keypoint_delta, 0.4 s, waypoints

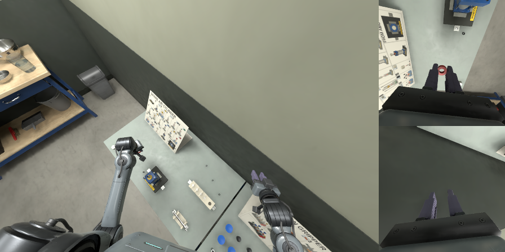R 343 678 57, 18 71 68, -97 1 25, 30. L -320 785 206, -9 99 11, -78 0 -63, 21. Base. Head 15 64. Camera 992, 0 90 44, 100 0 0

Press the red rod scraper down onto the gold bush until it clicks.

R500500500 L563473368525502483507502478 B500500500 E500500
